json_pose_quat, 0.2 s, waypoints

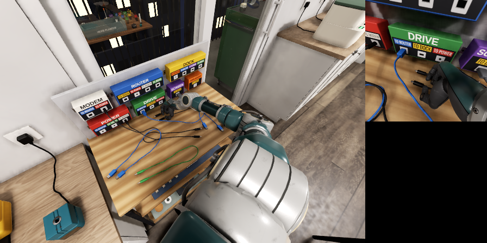R 527 -433 8, 15 45 -88, 95 -32 0, 6, tips 17 32 106, 18 62 108, 6 44 75, -10 40 66, -21 39 60. Base. Head -52 52. Camera 99 -65 672, 38 -48 -79, -78 -62 0
{"arm": {"position": [0.527, -0.433, 0.008], "rotation": [0.146, -0.787, -0.566, -0.198], "gripper": 0.006, "thumb": [0.017, 0.032, 0.106], "index": [0.018, 0.062, 0.108], "middle": [0.006, 0.044, 0.075], "ring": [-0.010, 0.040, 0.066], "little": [-0.021, 0.039, 0.060]}, "base": [0.000, 0.000, 0.000], "head": [-0.901, 0.900]}

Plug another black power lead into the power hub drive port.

{"arm": {"position": [0.526, -0.432, 0.000], "thumb": [0.018, 0.032, 0.106], "middle": [0.007, 0.044, 0.073], "ring": [-0.010, 0.040, 0.065], "little": [-0.021, 0.039, 0.059]}, "base": [0.000, -0.001, 0.000]}
